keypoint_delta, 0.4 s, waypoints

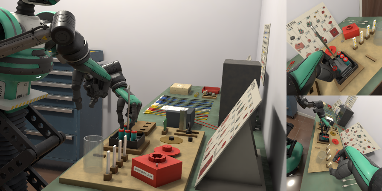R -137 203 908, -13 98 11, 67 0 74, 13, tips 15 27 124, 15 67 126, 7 43 74, -10 40 66, -22 39 59. L -45 351 1243, -8 98 -19, -86 3 50, 7, tips 15 -33 124, 16 -63 125, 7 -45 63, -10 -43 56, -22 -42 51. Base. Camera 438, 1 19 98, 100 -4 0

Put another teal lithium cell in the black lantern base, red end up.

R500500500t500500500i500500500m500500500r500500500l500500500 L503471525491500507504500494t500507500i500496500m500499504r501503503l500501501 B500500500
